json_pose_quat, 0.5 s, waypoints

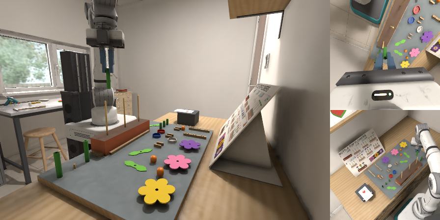R 352 -255 305, 0 -1 -100, 88 48 -1, 11. Camera 748 -665 281, -39 90 -21, 91 40 2
{"arm": {"position": [0.352, -0.255, 0.305], "rotation": [0.000, -0.508, -0.861, 0.004], "gripper": 0.011}}

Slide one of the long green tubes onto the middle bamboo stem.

{"arm": {"position": [0.352, -0.189, 0.285], "rotation": [0.002, -0.508, -0.861, 0.001], "gripper": 0.006}}
